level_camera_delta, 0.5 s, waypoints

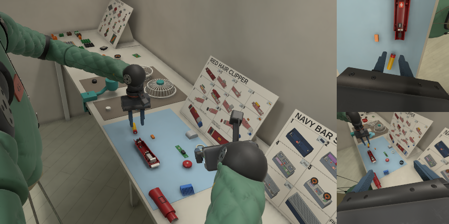R 146 484 592, 1 52 85, 98 -15 8, 110. L -111 718 1037, 2 100 -7, -96 0 -29, 34. Camera 785, 1 54 84, 100 -3 0

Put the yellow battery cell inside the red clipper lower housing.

R501500501500500500500 L482514542508506503500
